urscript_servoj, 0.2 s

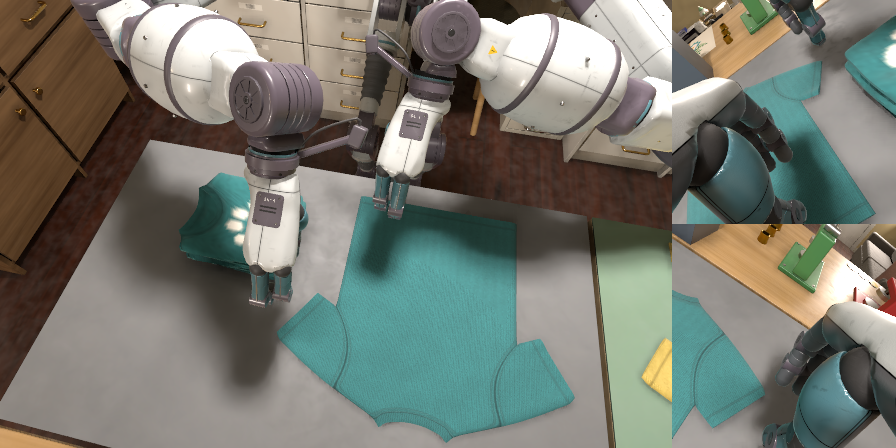R joints 119 42 -73 104 -124 85 -121, 830 -134 124, -1 -1 -100, 100 -2 -1, 43, tips 21 26 153, 30 89 154, 6 90 154. L joints 114 35 -71 128 52 -101 77, 644 1 107, -1 0 -100, -100 9 1, 42, tips 21 -26 153, 30 -89 155, 6 -89 154. Torso joints 280. Base. Camera 1061 -13 694, -49 -10 -87, -19 98 0
servoj([2.0698, 0.7396, -1.2655, 1.8177, -2.1708, 1.4869, -2.1093]) # right
rq_move(164) # right
set_thumb([0.021, 0.026, 0.153]) # right
set_index([0.030, 0.089, 0.154]) # right
set_middle([0.006, 0.090, 0.154]) # right
servoj([1.9857, 0.6077, -1.2324, 2.2313, 0.9068, -1.7553, 1.3515]) # left
rq_move(164) # left
set_thumb([0.021, -0.026, 0.153]) # left
set_index([0.030, -0.089, 0.155]) # left
set_middle([0.006, -0.089, 0.154]) # left
set_torso([0.280])
set_base([0.000, 0.000, 0.0000])

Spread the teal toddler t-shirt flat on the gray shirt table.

servoj([2.0405, 0.7054, -1.2864, 1.7767, -2.2147, 1.4471, -2.1012]) # right
rq_move(165) # right
set_thumb([0.022, 0.027, 0.153]) # right
servoj([1.9618, 0.5800, -1.2601, 2.2239, 0.8673, -1.7409, 1.3706]) # left
rq_move(165) # left
set_thumb([0.021, -0.027, 0.153]) # left
set_index([0.030, -0.089, 0.154]) # left
set_base([0.000, 0.000, 0.0004])
